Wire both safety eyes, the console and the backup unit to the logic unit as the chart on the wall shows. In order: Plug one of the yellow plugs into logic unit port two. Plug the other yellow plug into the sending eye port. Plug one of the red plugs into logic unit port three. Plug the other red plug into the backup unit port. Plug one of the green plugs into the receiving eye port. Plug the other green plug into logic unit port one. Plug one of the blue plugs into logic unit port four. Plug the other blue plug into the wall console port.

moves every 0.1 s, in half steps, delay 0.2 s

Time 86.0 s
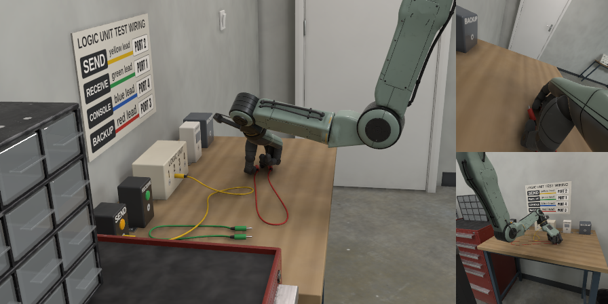C519 R515647618488599510563500578015t522532628i523580630m508552590r487548580e585594553

Rt500501500i500499500
Rt500505500i500495500
hold
Ri501495500
Ri501495500
Rt500501500i501495500
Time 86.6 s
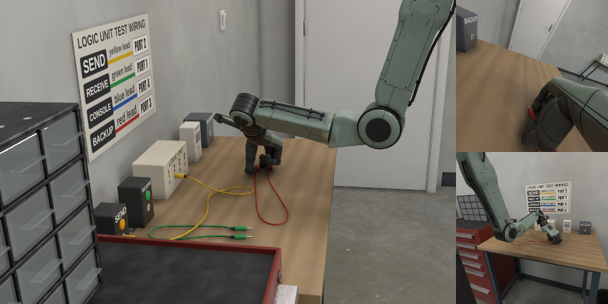C519 R515647618488599510563500578010t522536628i523577630m508552590r487548580e585594553

Rt500502500i500495500
Rt500498500i499500500
Rt500501499i500499499m500500499r500500499
Rt501503498i501497498m500500496r500500497
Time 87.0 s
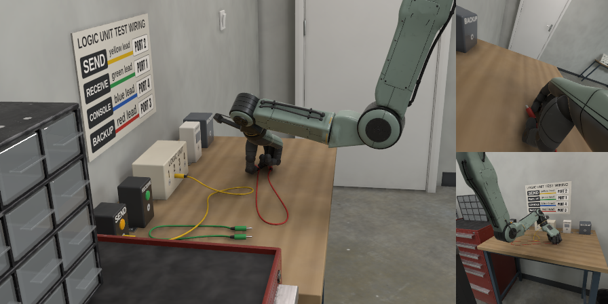C519 R515647618488599510563500578005t522537629i524572631m508552590r487548580e585594553

Rt500507498i501493497r500500496
R500498500m500500496
R500496500t500505499m500500496r500500496
R500492500t501504499i501496499m500500496
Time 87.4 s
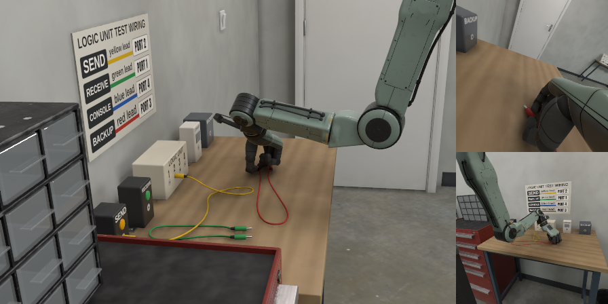C519 R515647618488599510563500578000t523541627i525568629m508552586r487548576e585594553

R500486500m500500496r500500497
R500478500t501505498i501495499m500500496r500501497
R500474500m500500496r500501497
R500482500t501506498i501494498m500500496r500501497
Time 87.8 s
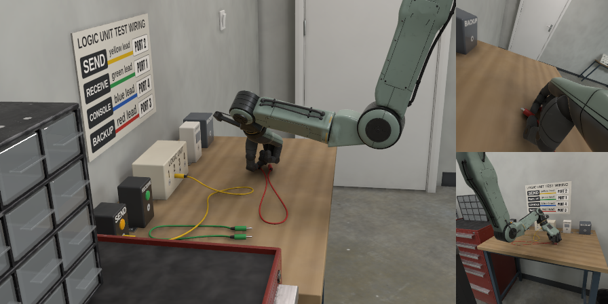C519 R515645618488599510563500578000t522542628i525567629m508552582r487548573e585594553

R500494500m500501497r500501497
Rt501507498
hold
R498500498t501509496i501492496r500502500
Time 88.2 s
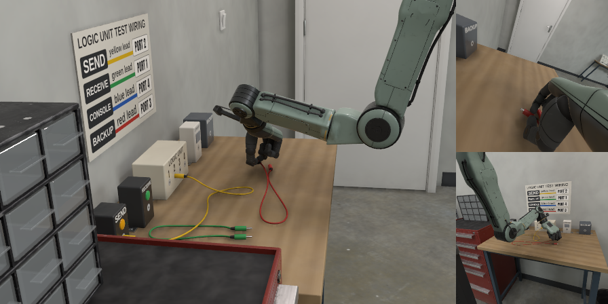C519 R515641618488599510563500578000t523542628i525566630m508553577r487549569e585594553

R489496488498496500500t502516491i502485491m500500501r500501501
R479490476496490503500t503522487i504479486
R466484462493482503500t503523487r499500500
R456484450488478502500i503479486m500500499r500501499
